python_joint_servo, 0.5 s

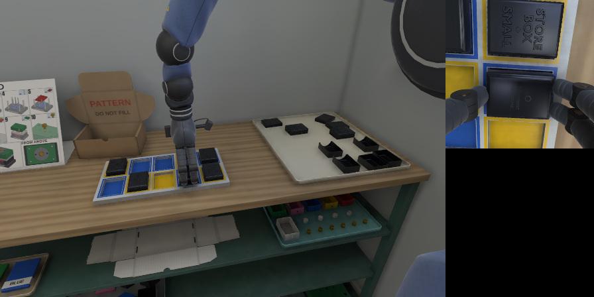R joints 1 124 -59 121 -26 6 18, 291 -765 39, 0 0 -100, 4 100 0, 72, tips 0 -48 176, 15 46 177, -15 46 177. Torso joints 736. Base. Camera 337 -80 498, -20 -85 -49, -97 24 -2
arm.servo_j([0.015, 2.157, -1.033, 2.107, -0.462, 0.109, 0.309])
arm.gripper.move(0.072)
arm.move_thumb(0.000, -0.048, 0.176)
arm.move_index(0.015, 0.046, 0.177)
arm.move_middle(-0.015, 0.046, 0.177)
torso.move(0.736)
base.move(0.000, 0.000, 0.000)

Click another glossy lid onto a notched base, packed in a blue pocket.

arm.servo_j([0.015, 2.155, -1.034, 2.106, -0.461, 0.108, 0.308])
arm.gripper.move(0.075)
arm.move_thumb(0.000, -0.050, 0.176)
arm.move_index(0.015, 0.049, 0.178)
arm.move_middle(-0.015, 0.049, 0.178)
